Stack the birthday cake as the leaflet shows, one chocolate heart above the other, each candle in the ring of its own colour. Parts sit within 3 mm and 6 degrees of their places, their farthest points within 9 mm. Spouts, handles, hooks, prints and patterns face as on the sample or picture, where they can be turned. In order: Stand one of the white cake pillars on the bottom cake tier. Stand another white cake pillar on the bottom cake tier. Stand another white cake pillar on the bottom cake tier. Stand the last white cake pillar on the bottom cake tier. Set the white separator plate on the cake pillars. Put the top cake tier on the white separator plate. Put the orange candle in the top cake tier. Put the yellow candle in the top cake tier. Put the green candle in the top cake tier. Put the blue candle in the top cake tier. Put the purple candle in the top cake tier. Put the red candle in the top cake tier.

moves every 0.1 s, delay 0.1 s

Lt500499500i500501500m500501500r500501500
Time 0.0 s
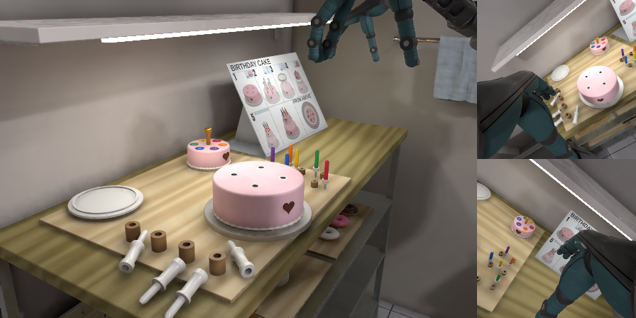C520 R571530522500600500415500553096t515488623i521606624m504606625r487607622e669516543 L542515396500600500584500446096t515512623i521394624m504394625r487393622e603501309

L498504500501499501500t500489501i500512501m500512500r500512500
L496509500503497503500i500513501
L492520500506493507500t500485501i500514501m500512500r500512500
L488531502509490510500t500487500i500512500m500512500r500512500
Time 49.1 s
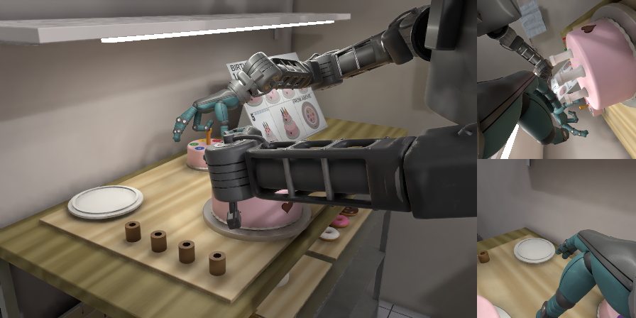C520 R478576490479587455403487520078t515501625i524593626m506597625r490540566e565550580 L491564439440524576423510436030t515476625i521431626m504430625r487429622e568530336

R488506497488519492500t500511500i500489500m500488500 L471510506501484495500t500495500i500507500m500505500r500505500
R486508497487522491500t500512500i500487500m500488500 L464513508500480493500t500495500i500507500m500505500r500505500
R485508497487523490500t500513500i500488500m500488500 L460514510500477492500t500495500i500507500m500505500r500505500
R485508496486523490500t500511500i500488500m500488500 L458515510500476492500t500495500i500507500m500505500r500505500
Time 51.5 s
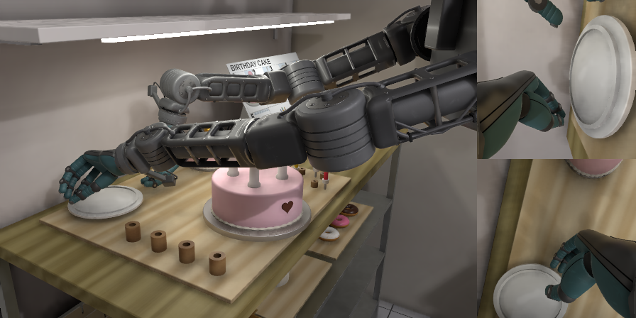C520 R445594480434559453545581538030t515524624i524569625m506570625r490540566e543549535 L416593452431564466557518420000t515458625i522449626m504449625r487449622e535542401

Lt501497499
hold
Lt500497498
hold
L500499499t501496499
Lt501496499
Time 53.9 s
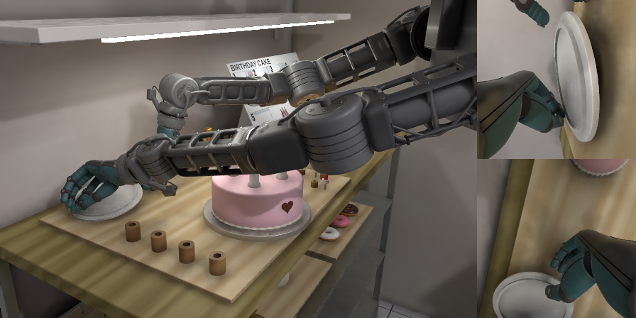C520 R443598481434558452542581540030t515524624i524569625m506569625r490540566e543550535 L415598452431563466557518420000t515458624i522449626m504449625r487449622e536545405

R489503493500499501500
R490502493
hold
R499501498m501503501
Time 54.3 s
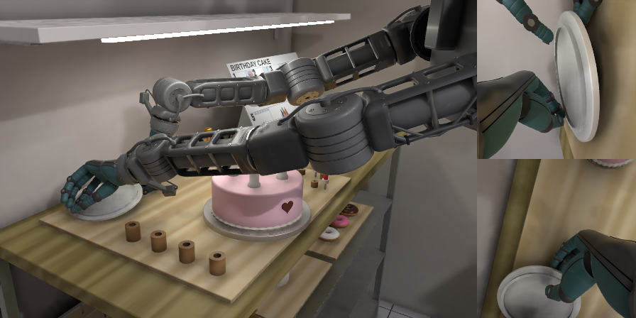C520 R439598479434558451542582540029t515524624i524569625m506567624r490540566e541547529 L415598452431563466557518420000t515458624i522449626m504449625r487449622e536545405

hold
R500501500
Rm500504501
Rt500505500i500496500m500497501
R500501500
Rt500505500i500496500m500496500
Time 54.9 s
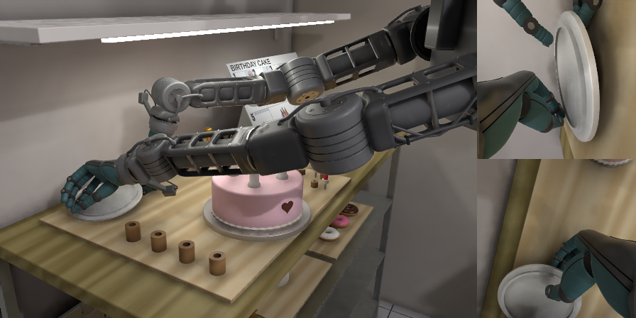C520 R439598478434558451542581540023t515528624i524567625m507566626r490540566e541547529 L415598452431563466557518420000t514458624i522449626m504449625r487449622e536545405

Rt500504500i500496500m500494500
R500500500t500504500i500496500m500494500
Rt500504500i500496500m500495500
Rt500504500i500496500m500494500
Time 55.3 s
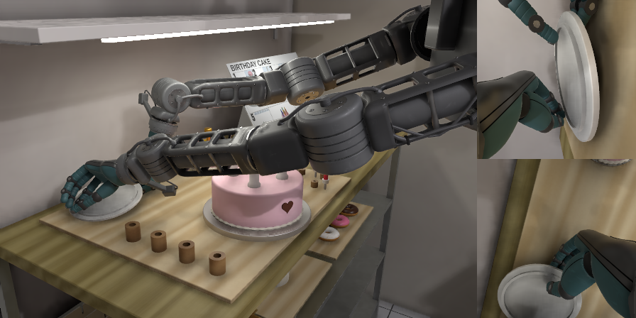C520 R439598478434557451541582540014t515532624i524563625m507560626r490540566e541547529 L415598452431563466557518420000t515458624i522449626m504449625r487449622e536545405

R500500500t500504500i500496500m500494500
Rt500504500i500496500m500494500
Rt500504500i500495500m500494499
Ri500495500m500499499 L500500500
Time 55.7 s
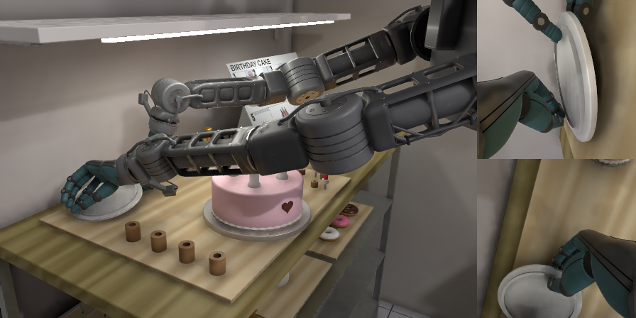C520 R439598478434557451541582540005t515536625i524558625m507555626r490540566e541547529 L415598452431563466557518420000t515458624i522449626m504449625r487449622e536545405

Rt500499500i500495500 L500496500
Ri500495500 L500490500
Rt501512496i499495498m499492497r500500498 L500477500
Rt502525490i497491495m499488494r500500497 L499467499
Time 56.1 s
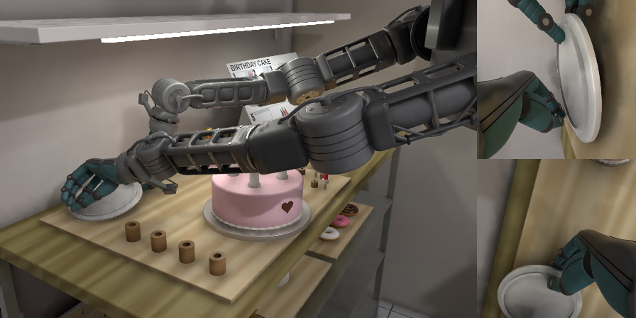C520 R439598478434557451541582540003t515535625i524553626m507554625r490540566e541547529 L416594453431564466557518420000t515458624i522449626m504449625r487449622e535543402

R500499500498500502500t504534484i496488493m498485492 L499468499
R500498500496500504500t504532485m498485492r500500497 L500476500
R501497502492500506500t504530486i497487494r500500497 L501487501
R502495501489500508500
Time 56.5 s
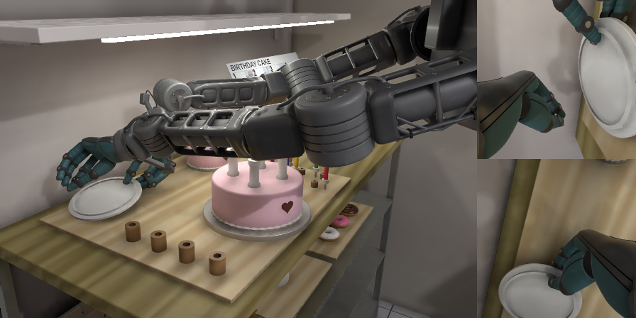C520 R439598478432553449538585537000t515538624i523554625m509553625r490540563e543550533 L416584453431563466556518420000t515458624i522449626m504449625r487449622e534538398

R501494501488500510500m496485492r500500497 Li500502499
R501494500488500510500
R501495500490500508500r500501497
R501496500493500506500 Li499502499
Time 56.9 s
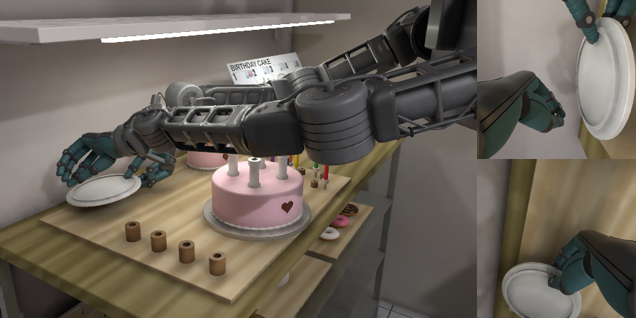C520 R439594478426533442526594521000t515538624i522554625m506552625r490541559e548557541 L416583452431564466557518420000t515458624i522449626m504449625r487449622e534538398

hold
Rt503530486r500501498
hold
Li500503499
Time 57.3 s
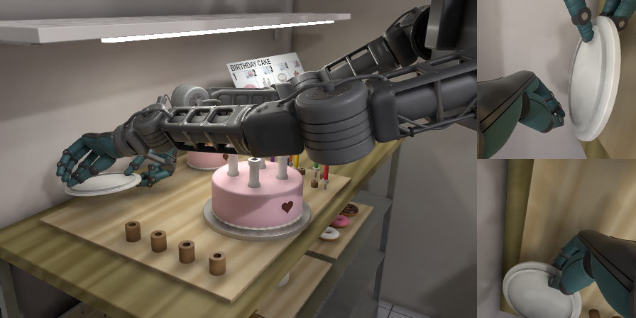C520 R439593478425529441523596518000t515538624i522554625m505552625r490542557e549558542 L415583452431563466557518420000t515458624i521448626m504449625r487449622e534538398

R500500500499500500500 L501500500
L506497496498502501500
R501499500 L513494490495505503500
R506496500500504501500 L524492480490509505500
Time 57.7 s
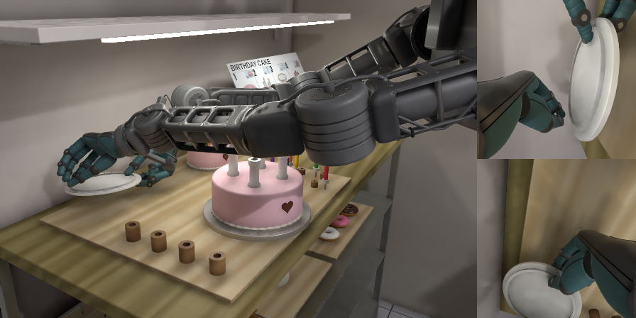C520 R439593479425529441523596518000t515538624i522554625m505552625r490542556e549558543 L417582452429562466555517418000t515458624i522448626m504449625r487449622e534538392

R513492499501509501500 L535491472487512507500e512492438
R524486499502516500500t502530486r500501499 L543491467484514508500e519488432
R533479499502521501500 L547492464482516509500
R538474500502524501500 L549493463482517509500
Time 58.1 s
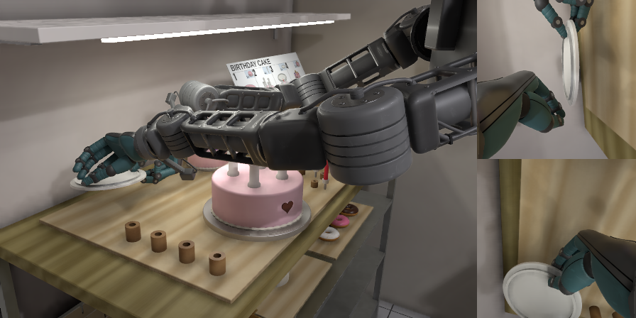C520 R446589479416530454525595516000t515538624i522554625m505552625r490543556e552561547 L432578440418548468538505408000t515458624i522448626m504449625r487449622e542535366

R539472500502523501500e502498508 L549494463482517509500
R539472500502520501500e495487512 L546493464483516509500
R539472502503516501500e492480515 L540493468484515508500
R539473504503511500500e492479515 L530495476488511506500
